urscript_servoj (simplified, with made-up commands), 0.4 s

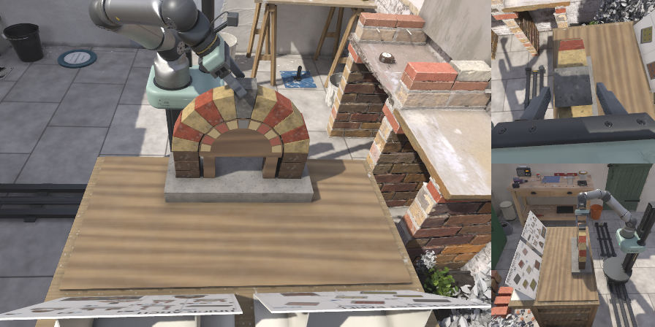R joints 32 54 95 73 -30 74 -43, 576 244 389, 0 64 -77, 100 0 0, 72. Torso joints 497. Base. Camera 1344 181 858, -71 9 -70, 6 100 7
servoj([0.5570, 0.9437, 1.6667, 1.2781, -0.5207, 1.2983, -0.7465])
rq_move(88)
set_torso([0.497])
set_base([0.000, 0.000, 0.0000])

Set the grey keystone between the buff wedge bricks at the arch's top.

servoj([0.6372, 0.8642, 1.7693, 1.2248, -0.4591, 1.4267, -0.7262])
rq_move(0)
